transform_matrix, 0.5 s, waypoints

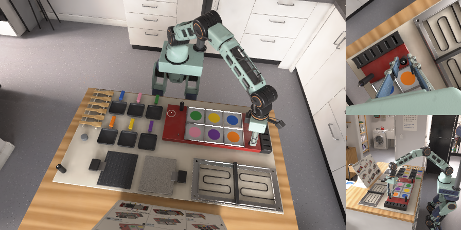R 551 420 88, 5 23 -97, 97 -24 -1, 29. Base. Camera 1036 79 892, -57 -5 -82, -13 99 4
matrix: 0.233 0.971 0.045 0.551 0.944 -0.237 0.230 0.420 0.234 -0.011 -0.972 0.088; gripper: 0.029
base: 0.000 0.000 0.000

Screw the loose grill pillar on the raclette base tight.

matrix: -0.125 0.992 -0.006 0.552 0.992 0.125 -0.002 0.421 -0.001 -0.007 -1.000 0.090
